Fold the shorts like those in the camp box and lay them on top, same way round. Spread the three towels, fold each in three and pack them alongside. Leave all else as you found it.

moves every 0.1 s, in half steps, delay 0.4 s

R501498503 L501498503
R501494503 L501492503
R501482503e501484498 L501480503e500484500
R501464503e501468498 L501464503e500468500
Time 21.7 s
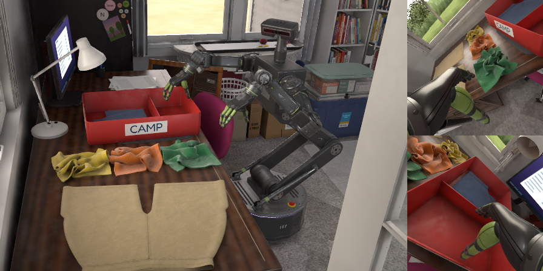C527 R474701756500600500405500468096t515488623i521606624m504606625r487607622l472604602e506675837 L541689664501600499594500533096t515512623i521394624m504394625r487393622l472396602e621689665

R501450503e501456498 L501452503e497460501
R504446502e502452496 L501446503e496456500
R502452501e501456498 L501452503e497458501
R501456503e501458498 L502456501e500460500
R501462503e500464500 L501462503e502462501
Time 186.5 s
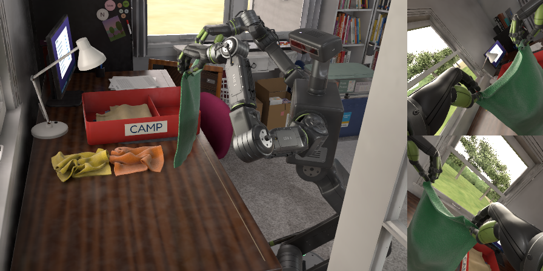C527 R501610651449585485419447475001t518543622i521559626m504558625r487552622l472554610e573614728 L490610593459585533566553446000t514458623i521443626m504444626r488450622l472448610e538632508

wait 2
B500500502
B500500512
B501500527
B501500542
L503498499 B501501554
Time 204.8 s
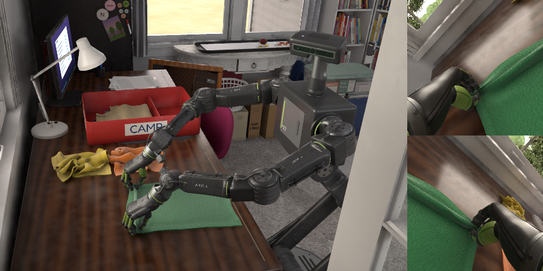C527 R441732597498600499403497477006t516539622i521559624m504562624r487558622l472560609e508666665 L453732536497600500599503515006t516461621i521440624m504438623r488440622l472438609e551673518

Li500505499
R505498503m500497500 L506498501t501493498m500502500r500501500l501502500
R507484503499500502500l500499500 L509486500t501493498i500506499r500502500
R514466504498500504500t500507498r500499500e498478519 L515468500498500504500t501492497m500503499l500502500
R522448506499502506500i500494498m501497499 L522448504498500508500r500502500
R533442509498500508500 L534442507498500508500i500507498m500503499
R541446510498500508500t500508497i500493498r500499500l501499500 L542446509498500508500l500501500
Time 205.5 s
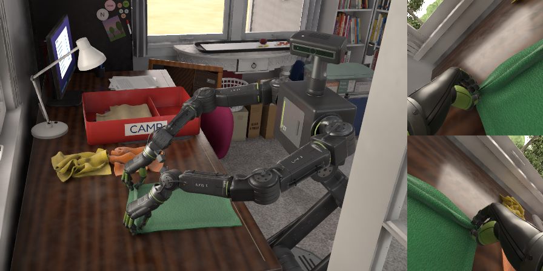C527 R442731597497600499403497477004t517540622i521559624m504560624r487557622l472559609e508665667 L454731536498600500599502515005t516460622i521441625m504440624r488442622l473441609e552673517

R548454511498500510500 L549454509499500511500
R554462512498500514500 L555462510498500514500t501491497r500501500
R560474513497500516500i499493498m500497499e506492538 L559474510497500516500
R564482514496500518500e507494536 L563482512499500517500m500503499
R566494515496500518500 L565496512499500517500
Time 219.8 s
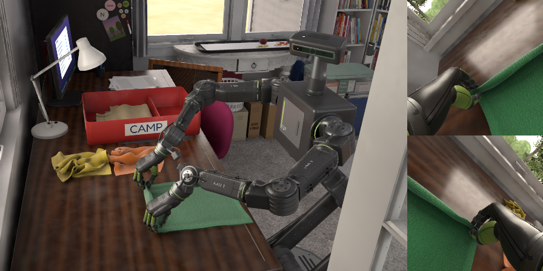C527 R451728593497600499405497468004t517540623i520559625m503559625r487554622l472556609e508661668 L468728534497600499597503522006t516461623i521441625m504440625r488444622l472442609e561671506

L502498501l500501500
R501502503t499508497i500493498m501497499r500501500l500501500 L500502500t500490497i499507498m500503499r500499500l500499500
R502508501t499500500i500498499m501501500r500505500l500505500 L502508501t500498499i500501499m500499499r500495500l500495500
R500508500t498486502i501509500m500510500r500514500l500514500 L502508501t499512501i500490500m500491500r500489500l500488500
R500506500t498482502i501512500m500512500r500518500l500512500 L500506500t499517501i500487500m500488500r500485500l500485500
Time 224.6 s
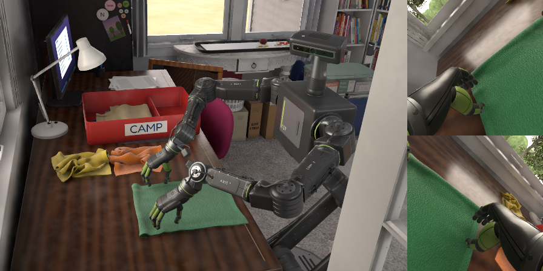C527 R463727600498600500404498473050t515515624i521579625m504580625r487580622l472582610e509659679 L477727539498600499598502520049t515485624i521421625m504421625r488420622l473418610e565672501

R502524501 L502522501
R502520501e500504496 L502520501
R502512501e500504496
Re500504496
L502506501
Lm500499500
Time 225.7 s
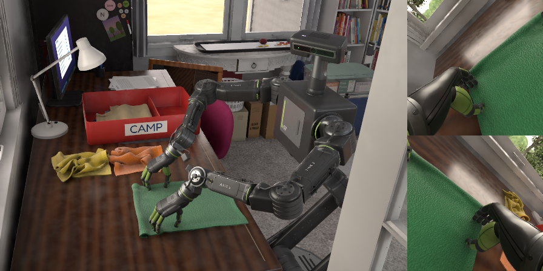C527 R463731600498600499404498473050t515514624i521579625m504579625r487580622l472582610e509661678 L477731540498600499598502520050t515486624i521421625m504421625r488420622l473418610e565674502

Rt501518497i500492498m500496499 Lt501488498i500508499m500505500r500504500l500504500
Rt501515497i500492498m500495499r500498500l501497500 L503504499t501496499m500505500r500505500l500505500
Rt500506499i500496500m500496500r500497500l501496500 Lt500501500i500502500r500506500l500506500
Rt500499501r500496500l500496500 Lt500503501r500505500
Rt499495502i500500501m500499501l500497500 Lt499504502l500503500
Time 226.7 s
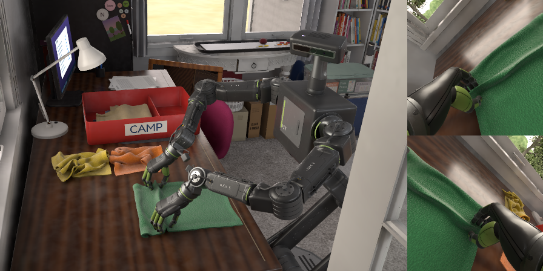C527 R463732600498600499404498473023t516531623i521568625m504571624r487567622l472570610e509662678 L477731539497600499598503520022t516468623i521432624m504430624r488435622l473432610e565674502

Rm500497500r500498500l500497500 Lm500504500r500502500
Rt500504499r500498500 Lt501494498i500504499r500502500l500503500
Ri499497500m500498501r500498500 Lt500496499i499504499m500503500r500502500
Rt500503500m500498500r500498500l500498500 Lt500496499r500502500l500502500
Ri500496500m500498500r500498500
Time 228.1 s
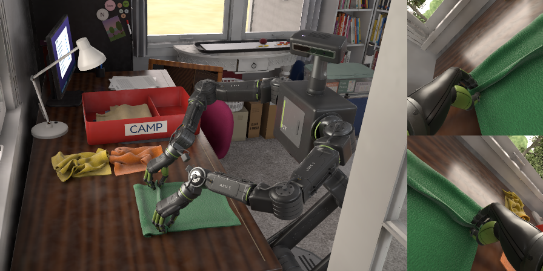C527 R463732600498600499404498473004t516542621i521560624m504561624r488559622l472561610e509662678 L477731539497600499598503520005t516459621i521439624m504439624r488441622l472439610e565674502

R512442503 L513444501e501470487
R515434505t500508497i500492498m500497499r500499500l500499500e500466513 L516434503r500501500l500501500
R519424507499500502500r500499500e501458516 L520422505499500502500t500492497i499507498m500503499
R521414507l500499500e503454517 L522412506e503482493
R523410506499500502500t500509497r500499500e504454515 L524410505499502502500r500501500e506462487
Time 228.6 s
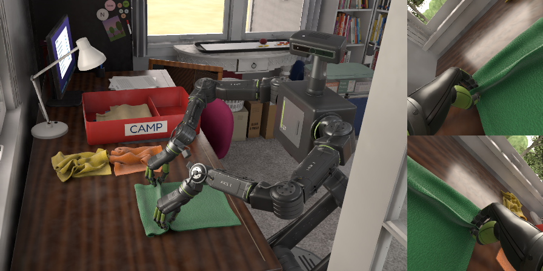C527 R464727600498600500404498473002t516542622i521559625m504559625r488556622l473558610e509659679 L478727540498600499598502520004t516459622i521440625m504440624r488443622l472441610e566672501

R522408506498500504500m500497499r500499500e506454511 L522410506501502503500i500508498m500503499l500501500
R514410504i500492497l500499500 L512408503
R507416503501500503500r500499500 L507416503499500502500
R500420500501500503500 L500418500498500504500t501491497m500503499
R496422498498500504500t500509497i499491497 L496422500r500501500
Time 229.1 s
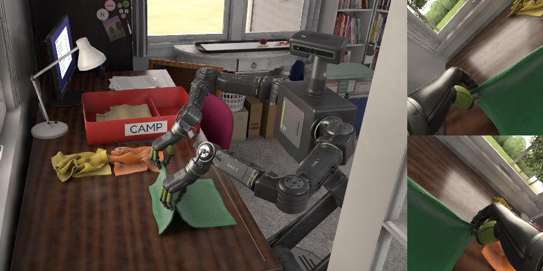C527 R469704602496600498404496473002t516542622i521559625m504558625r488555622l473557610e510645685 L483704541496600499598504520004t516459622i521440625m504440625r488444622l472442610e568660496

R490424498 L490424498499500502500m500504499
R486424498500500504500e506462492 L487424499498500504500i499508497l500501500
R482426496 L482426496498500504500t500490497
R480430495498500504500m500497499l500499500 L480430495500500504500
R482444496r500499500 L480444495e490468513
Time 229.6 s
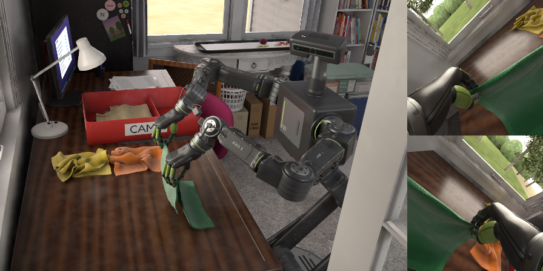C527 R469682602493600498404493474001t516542622i521559625m504558625r488554622l473556610e511637685 L484682541493600499598507520004t516459622i521441625m504441625r488445622l472443610e567651497

R486458498499500502500t500509497 L486460498499500502500i500509497m500504498r500501500e490474513
R492478498 L492476498
L500492500499500502500
Rm500496499
hold
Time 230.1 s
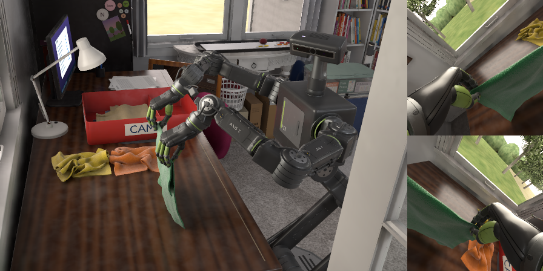C527 R464666600491600497404490474001t516542622i521559626m504558625r488554622l472555610e512630682 L479666540491600498598509520003t516459623i521440625m504441625r488446622l472444610e564644500

L502498501
Rt500510496i500490497
hold
Rr500499500
R502496501m501496498l500499500 Ll500501500
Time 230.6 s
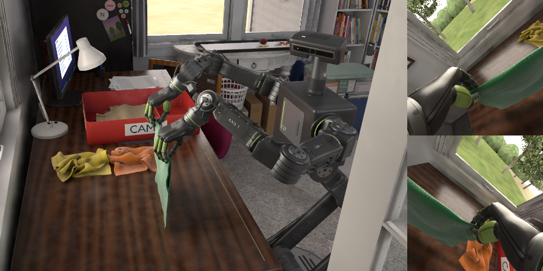C527 R463663600490600497404490474001t516542623i521559626m504557625r488553622l473555610e512629681 L477663539490599498597511520003t516459623i521440625m504441625r488447622l472444610e563642500

hold
hold
hold
hold
hold
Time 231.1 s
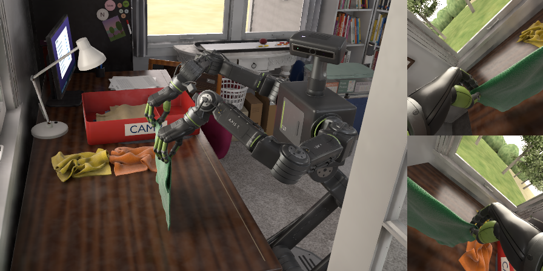C527 R463663600490599497404490474001t516542623i522559626m504557625r487552622l472555610e512629681 L477663539490599498597510520003t516459623i521440625m504441625r488447622l472444610e563642501

hold
hold
hold
hold
hold
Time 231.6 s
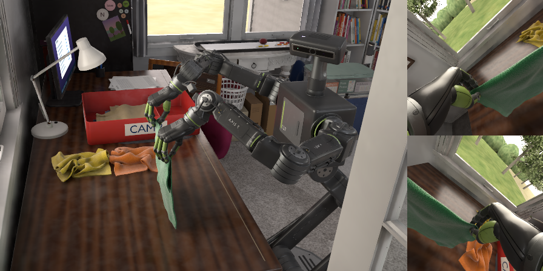C527 R463663600490599497404490474001t517542623i522559626m504557625r488552622l472554610e512629681 L477663539490599498597511520003t516459623i521440625m504441625r488447622l472445610e563642501

hold
hold
hold
hold
hold
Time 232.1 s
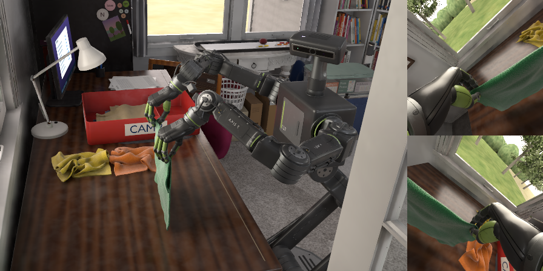C527 R463663600490599497404490474001t517542623i522559626m504557625r488552622l472554610e512629681 L477663539490599498597511520003t516459623i521440625m504441625r488447622l472445610e563642501

hold
hold
hold
hold
hold
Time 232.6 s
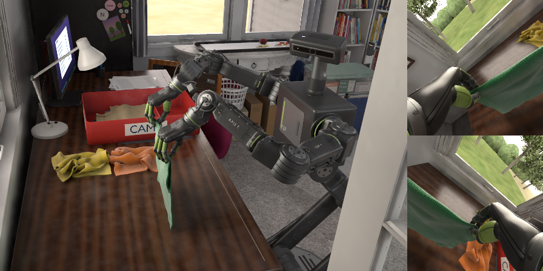C527 R463663600490599497404490474001t517542623i522559626m504557625r488552622l472554610e512629681 L477663539490599498597511520003t516459623i521440625m504441625r488447622l472445610e563642501

hold
hold
hold
hold
hold
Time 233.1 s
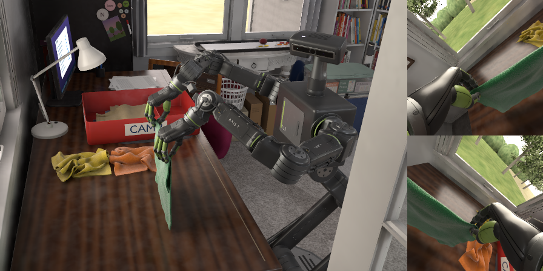C527 R463663600490599497404490474001t517542623i522559626m504557625r488552622l472554610e512629681 L477663539490599498597511520003t516459623i521440625m504441625r488447622l472445610e563642501

hold
hold
hold
hold
hold
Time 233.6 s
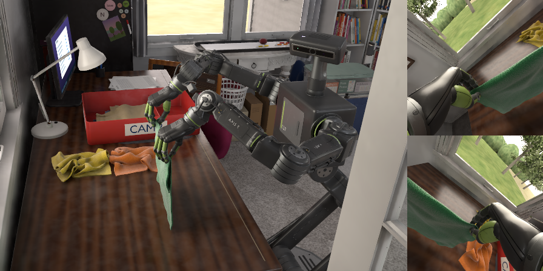C527 R463663600490599497404490474001t517542623i522559626m504557625r488552622l472554610e512629681 L477663539490599498597511520003t516459623i521440625m504441625r488447622l472445610e563642501

hold
hold
hold
hold
hold
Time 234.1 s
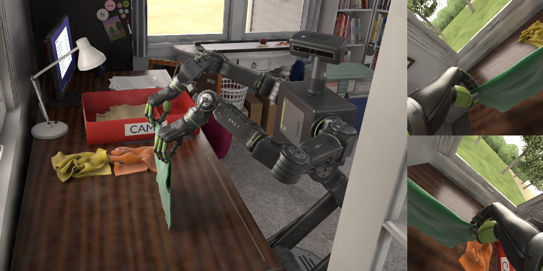C527 R463663600490599497404490474001t517542623i522559626m504557625r488552622l472554610e512629681 L477663539490599498597511520003t516459623i521440625m504441625r488447622l472445610e563642501

hold
hold
hold
hold
hold
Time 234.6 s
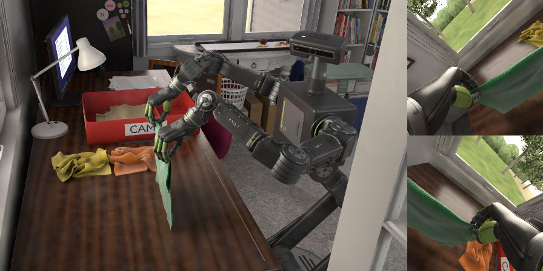C527 R463663600490599497404490474001t517542623i522559626m504557625r488552622l472554610e512629681 L477663539490599498597511520003t516459623i521440625m504441625r488447622l472445610e563642501

hold
hold
hold
hold
hold
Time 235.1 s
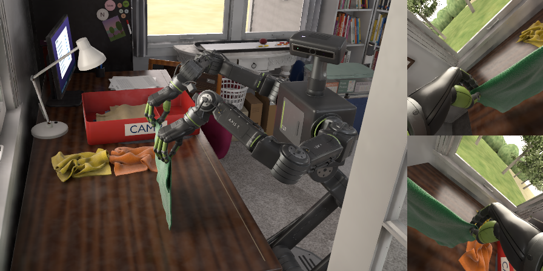C527 R463663600490599497404490474001t517542623i522559626m504557625r488552622l472554610e512629681 L477663539490599498597511520003t516459623i521440625m504441625r488447622l472445610e563642501

hold
hold
R511508505 L510508502
R519520507 L520518505501500498500
R532530508501500498500 L532530506
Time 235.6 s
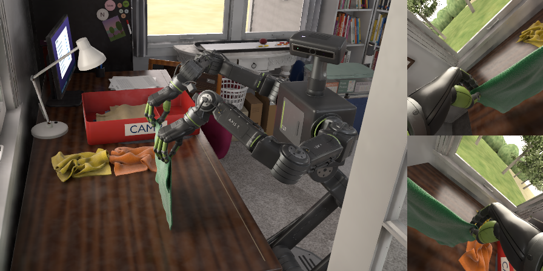C527 R463663600490599497404490474001t517542623i522559626m504557625r488552622l472554610e512629681 L477663539490599498597511520003t516459623i521440625m504441625r488447622l472445610e563642501

R541536510502500496500 L541536510502500496500
R547538513502500496500 L548540511500500496500
R550538512502500496500e502508519 L550536512500500496500
R550538512500500496500 L550536512
R549538514500500496500 L548536511502500496500
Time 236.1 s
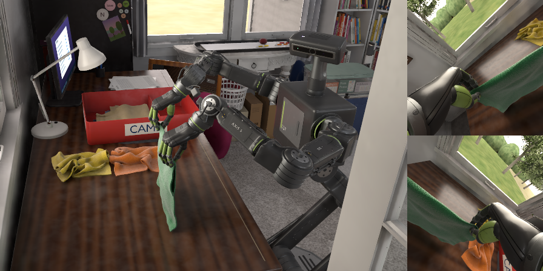C527 R469669602492600498404491473001t517542623i522559626m504557625r488552622l472554610e512632685 L483670541491600498598509520003t516459623i521440625m504441625r488447622l472445610e566646497

R547540513502500496500 L548540511
R547538513502500496500 L547540513500500496500
R547540513502500496500 L547540513500500496500
R545542512502500496500 L546540510502500496500
R545542512502500496500 L546542510502500496500
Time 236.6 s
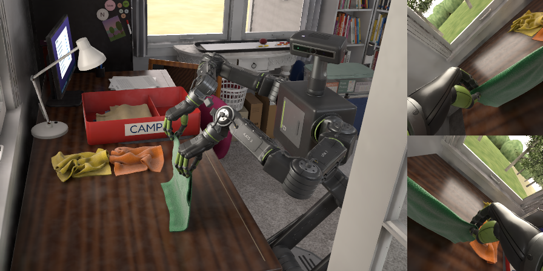C527 R482680605495600498404494473001t517542623i522559626m504557625r488552622l472554610e513635689 L496680544494600499598506520003t516459623i521440625m504441625r488447622l472445610e572651493

R545540512502500496500e499514506 L544542509500500496500
R543540511502500496500e499514506 L543542511500500496500e516512494
R541540510502500496500e499514502 L541540510e519512493
R535534510 L534532507501500498500
R525524507501500498500 L526524506
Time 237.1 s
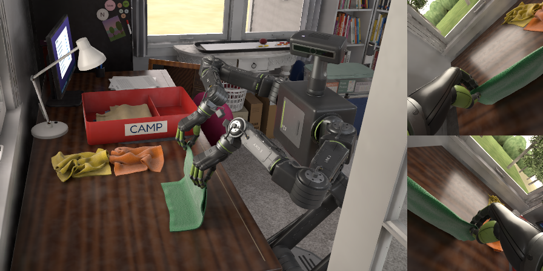C527 R493691607497600499404497473001t517542623i522559626m504557625r488552622l472554610e513639691 L507691547497600500598503520003t516459623i521440625m504441625r488447622l472445610e576655490

R514512504 L514512504501500498500
L505502503
hold
R502498501
hold
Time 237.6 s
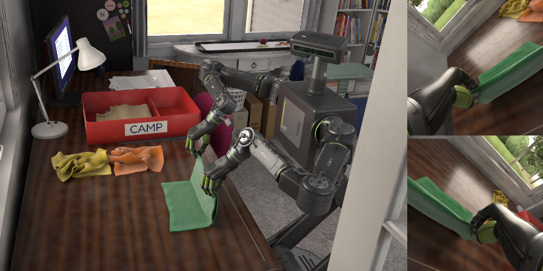C527 R501700609500600500404500473001t517542623i522559626m504557625r488552622l472554610e512643691 L516700549499600500598501520003t516459623i521440625m504441625r488447622l472445610e580659488

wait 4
R494504499501500498500 L492504498499500497500
R482512496 L482514496
R469522495500500496500 L470524493500500496500
R462528491501500494500 L462528491503500495500
R458532491501500494500 L458530491503500495500
R458530491501500494500 L459530490501500494500
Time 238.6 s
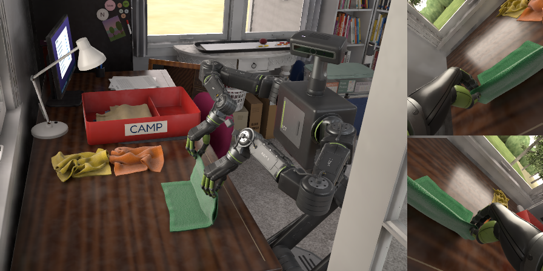C527 R501701609500600500404500473001t517542623i522559626m504557625r488552622l472554610e512643691 L516701549500600500598500520003t516459623i521440625m504441625r488447622l472445610e580659489

R458530491501500494500e495508487 L459530490501500494500
R459530490503500495500e493508481 L460530490501500494500
R460530490503500495500 L460530492501500494500
R460534490502500492500 L460532490501500494500
R460534490502500492500 L460534490502500492500
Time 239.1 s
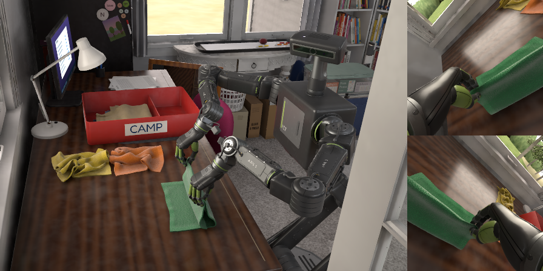C527 R491708607506600501404506473001t517542623i522559626m504557625r488552622l472554610e511648689 L505709546506600501598494520003t516459623i521440625m504441625r488447622l472445610e576663491

R460532490502500492500 L460534490502500492500
R462532491502500492500t500511496 L460532490502500492500e475504521
R462532491502500492500 L464532492503500495500t501489496i499509497
R470526493 L469526495502500496500
R480518495502500496500i499490497 L480520495500500496500
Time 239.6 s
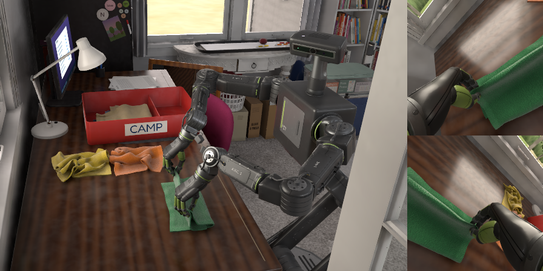C527 R479719604514599504405515473001t517542623i522559626m504557625r488552622l472554610e509653682 L493719543515599503597485520003t516459623i521440625m504441625r488447622l472445610e568666498

R490508498 L490508498
hold
hold
hold
hold
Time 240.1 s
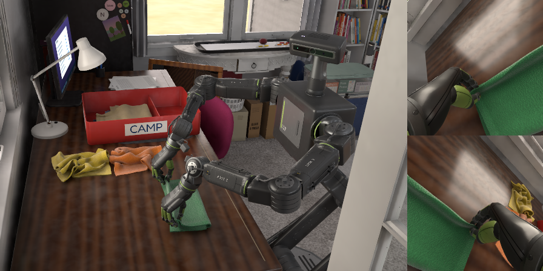C527 R470726602520598506406521474001t516542623i522558626m504557625r488552622l472554610e508657677 L485726541521598504596479519003t516459623i521441625m504441625r488447622l472445610e563668502

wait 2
Lt501489496m500504499
Rt500508497i499493497m500498499r500502500l500502500 Lt500493497i500507498m500502499r500498500l500498500
Rt499498500i499500499m500504500r500508500l499508500 Lt500502500i500500499m500497500r500493500l500494500
Rt499488501i499507499m500509500r500510500l500512500 Lt499511501i500494500m500493500r500489500l500490500
Rt499485502i500508500m500509501r500513500l500512500 Lt499513501i500492500m500492500r500489500l500492500
Rt499486501i500508500m500507500 Lt499514501i500493500r500492500l501493500
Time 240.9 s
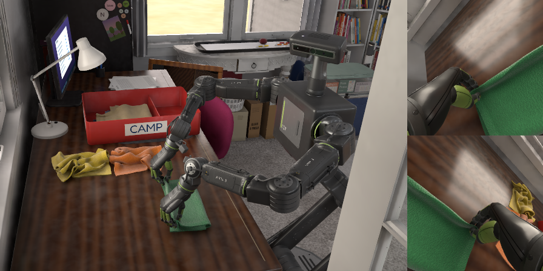C527 R470726602520598506406521474001t516541623i522558626m504557625r488552622l472554610e508657677 L485727541520598504596479519003t516460623i521441625m504442625r488446622l472445610e563668502

Rt499494500i500504500m500503500l500504500 Lt500506500i500497500l501494500
Ri500501500 Lt500502500
Rt500499500i500501500m500502500r500502500l500503500 Lt500502500i500498500m500498500r500497500l500495500
R502498501499500502500t500493500i500507500m500507500r500508500l500508500 Lt500507500i500493500m500493500r500492500l500492500
R502496501498500504500t500497500i500503500m500503500r500503500l500504500 L500496500501500503500t500503500i500497500m500497500r500497500l500497500
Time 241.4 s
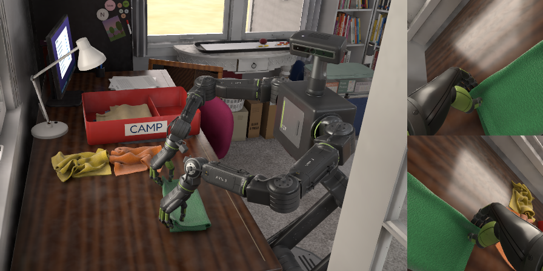C527 R470726602520598506406521474026t515526624i521567625m504567625r487567622l472568610e508657677 L485727541520598504596479519026t515474624i521433625m504433625r488433622l473433610e563668502

R502494501497500505500t500489500i500511500m500510500r500510500l500511500 L500494500499500506500t500510500i500490500m500490500r500490500l500490500
R500492500498500508500t500498500i500502500m500502500r500502500l500502499 L502490501498500508500t500503500i500497500m500497500r500498500l500498499
R502486501498500510500t500490500i500509500m500509500r500509500l501509499 L504486502498500510500t500509500i500491500m500491500r500491500l500491499
R502478501497500512500m500506500e501486507 L502478501499500513500
R504468502496500514500l501505500 L502468501498500514500l500495500
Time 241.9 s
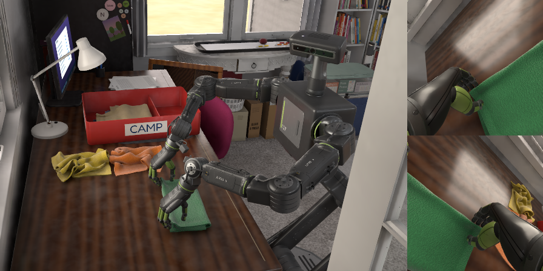C527 R470726602518598505406519474034t515522624i521572625m504572625r487572622l472574610e508657677 L485726541519598504596481519035t515478624i521428625m504428625r488427622l473426610e563668502

R504458502496500514500l500502500 L504456502496500514500l500498500
R515462505497500512500 L517460506497500512500
R531468510498500510500 L532468508498500510500
R551470513497500512500 L550470510497500512500
R567462518496500514500e510482531 L568464516498500514500
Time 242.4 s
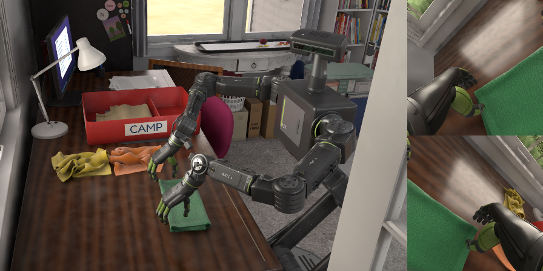C527 R470721602508600502404508473054t514512624i521581625m504581625r487582622l473584609e509654680 L484721541508600502598492520054t515488624i521419625m504419625r488418622l473416609e566666500

R578458521495500515500e510478531 L577458518497500516500
R580458522495500515500 L579458519497500516500
R567466518497500512500 L568464516499500513500
R550472512498500510500 L550472512498500508500
R528486506 L529486509498500504500
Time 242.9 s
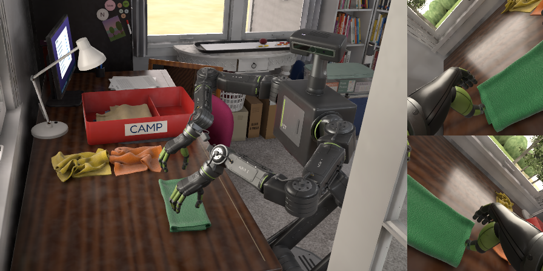C527 R481711605496600499404496473055t515511624i521581625m504582625r487582622l473584609e510650687 L496711544496600499598504520054t515488624i521419625m504418625r488418622l473416609e573664493

R512494503 Le502492496
hold
hold
R502510496499500502500t500501500 L503510503l500501500
R503526493499498502500 L501524507499502502500
